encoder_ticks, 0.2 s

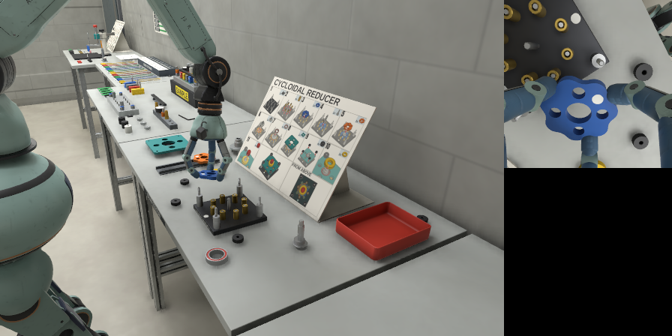R joints 25 38 109 -13 37 -116, 382 -226 888, -19 -10 -98, -21 98 -6, 57, tips 0 -40 146, 23 14 144, -35 23 147. Torso joints 318. Base. Camera -131 -946 1305, 62 67 -42, 73 -68 0
2330,2485,3286,1902,2470,732,57,0,-40,146,23,14,144,-35,23,147,318,0,0,2048

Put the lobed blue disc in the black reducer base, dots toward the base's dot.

2380,2513,3227,1861,2514,744,42,0,-25,142,18,11,142,-21,6,141,318,0,0,2048
